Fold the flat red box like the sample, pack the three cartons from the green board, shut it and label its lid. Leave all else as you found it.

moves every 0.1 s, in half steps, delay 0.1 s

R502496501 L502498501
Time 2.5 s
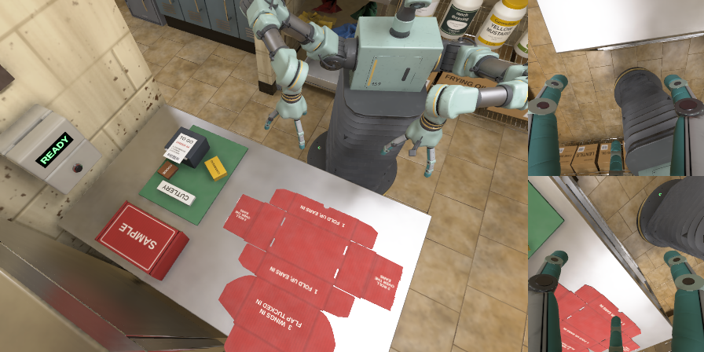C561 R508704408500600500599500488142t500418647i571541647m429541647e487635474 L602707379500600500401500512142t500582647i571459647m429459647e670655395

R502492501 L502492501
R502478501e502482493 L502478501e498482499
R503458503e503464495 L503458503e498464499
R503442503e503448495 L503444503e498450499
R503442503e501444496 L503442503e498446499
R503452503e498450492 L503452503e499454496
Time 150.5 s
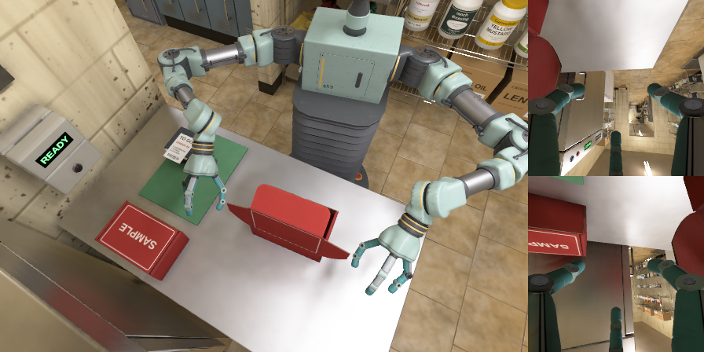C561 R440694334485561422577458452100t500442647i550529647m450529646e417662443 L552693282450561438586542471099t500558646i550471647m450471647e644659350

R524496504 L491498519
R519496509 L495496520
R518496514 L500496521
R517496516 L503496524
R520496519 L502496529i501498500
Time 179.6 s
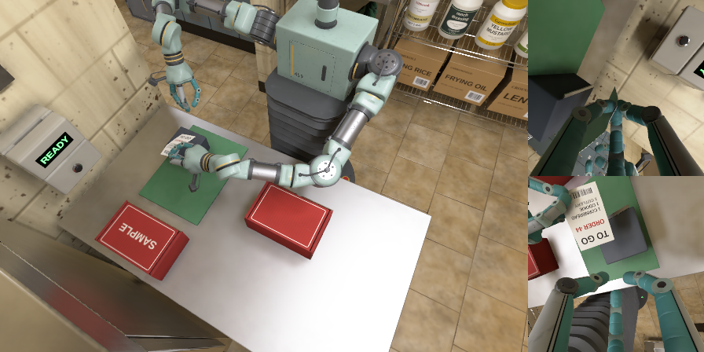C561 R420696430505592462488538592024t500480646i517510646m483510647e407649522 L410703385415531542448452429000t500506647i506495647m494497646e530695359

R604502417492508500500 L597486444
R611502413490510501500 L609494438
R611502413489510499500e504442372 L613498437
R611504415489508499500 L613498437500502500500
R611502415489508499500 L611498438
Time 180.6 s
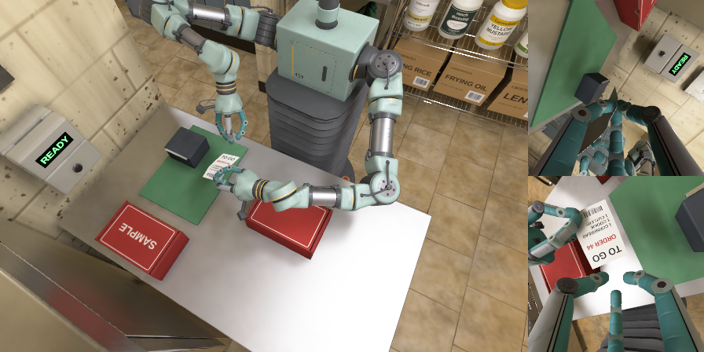C561 R462697394499587451498549587024t500480646i517510646m483510647e410630471 L452702359415530543448452429000t500506647i506495647m494497646e569697345

R609504416489510499500 L611498438
R609504416491508498500 L611498436
R607502416491508498500 L611500436500502500500
R607502416489508499500 L611500436
R607502416489508499500e606496396 L611500438
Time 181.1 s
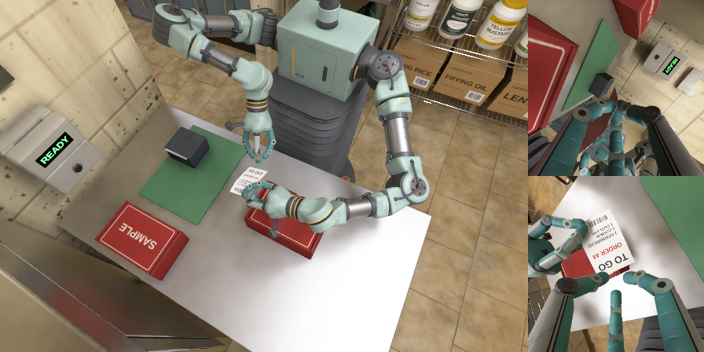C561 R483699375496584446503554584024t500480646i517510646m483510647e426626442 L475702345415530543448452429000t500506647i506495647m494497646e588697345

R607504416489508499500e612496404 L611500438
R607504416489508499500e615502414 L609498438
R604504419489508499500 L606498441
R589502432491506498500 L592500450501502502500
R568500446492506500500 L572498461
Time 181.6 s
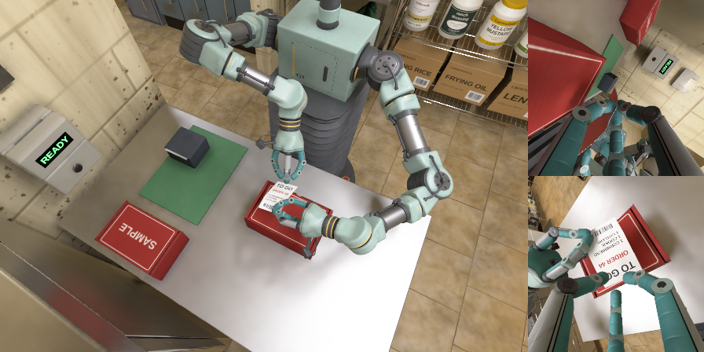C561 R505700357493580441508559580024t500480646i517510646m483510647e448626422 L497703331415530543447452430000t500506647i506495647m494497646e603695346

R541498468 L542498478
hold
L504496501
hold
hold
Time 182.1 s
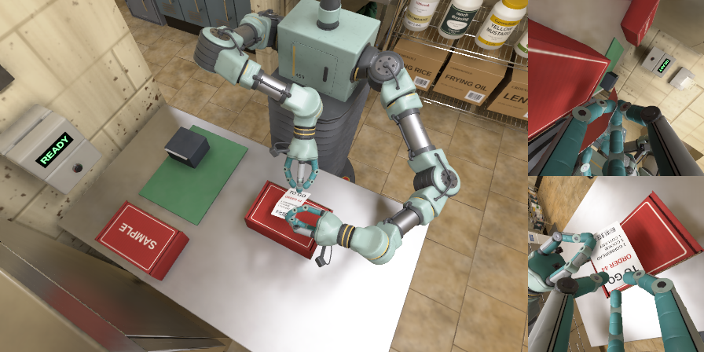C561 R512700351492579439510562578024t500480646i517510646m483510647e458628416 L504703327415529544447452430000t500506647i506495647m494497646e607694347

hold
hold
hold
R497498505 L495498505
hold
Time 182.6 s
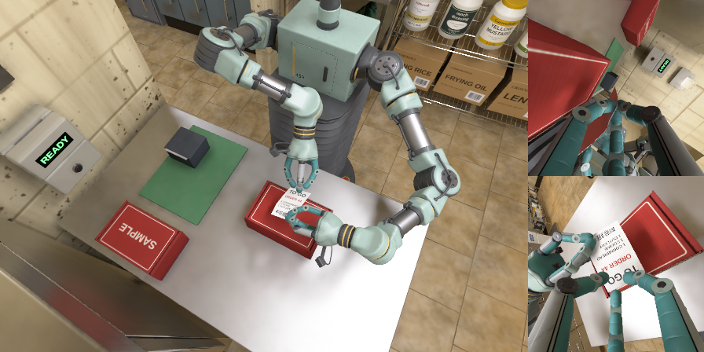C561 R512700351492579439510562578024t500480646i517510646m483510647e458628416 L505703326415529544447452430000t500506647i506495647m494497646e607694347

hold
R497498503
hold
hold
R498516499 L499518502
R494536493 L496536501
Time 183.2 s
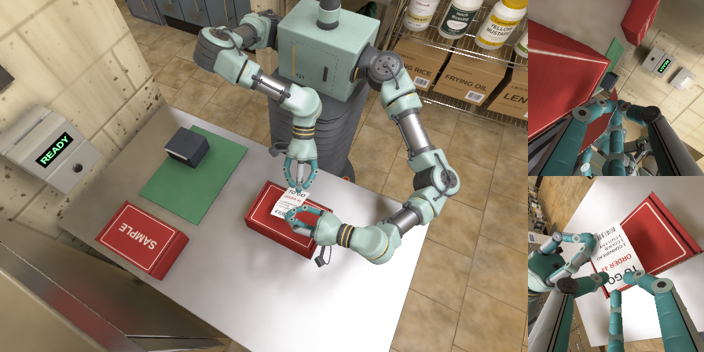C561 R512700351492579439510562578024t500480646i517510646m483510647e458628416 L504703327415529544447452430000t500506647i506495647m494497646e607694347

R491550490 L496548501
R490552486 L496544501
R490548486 L499534502
R490544488 L499524502
R493538491 L499514504
